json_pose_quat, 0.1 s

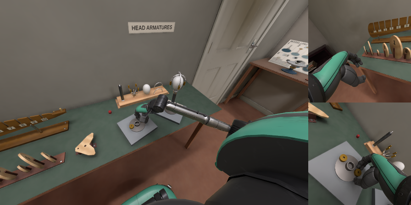R 481 -169 40, 0 -1 -100, 90 43 0, 32, tips 14 22 124, 23 70 125, 7 70 125, -10 40 62, -22 39 56. L 280 577 102, 40 -3 -92, -67 -69 -27, 35, tips 15 -22 124, 24 -72 125, 6 -72 126, -10 -40 66, -22 -39 60. Base. Head -27 38. Camera 127 -39 547, 62 -36 -69, -45 -89 5
{"right": {"position": [0.481, -0.169, 0.040], "rotation": [0.004, 0.532, 0.847, -0.005], "gripper": 0.032, "thumb": [0.014, 0.022, 0.124], "index": [0.023, 0.070, 0.125], "middle": [0.007, 0.070, 0.125], "ring": [-0.010, 0.040, 0.062], "little": [-0.022, 0.039, 0.056]}, "left": {"position": [0.280, 0.577, 0.102], "rotation": [0.066, -0.899, 0.388, -0.192], "gripper": 0.035, "thumb": [0.015, -0.022, 0.124], "index": [0.024, -0.072, 0.125], "middle": [0.006, -0.072, 0.126], "ring": [-0.010, -0.040, 0.066], "little": [-0.022, -0.039, 0.060]}, "base": [0.000, 0.000, 0.000], "head": [-0.473, 0.664]}

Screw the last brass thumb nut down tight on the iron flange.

{"right": {"position": [0.480, -0.167, 0.040], "rotation": [0.000, 0.525, 0.851, -0.001], "thumb": [0.014, 0.023, 0.124], "ring": [-0.010, 0.040, 0.064], "little": [-0.021, 0.039, 0.057]}, "left": {"little": [-0.021, -0.039, 0.059]}}
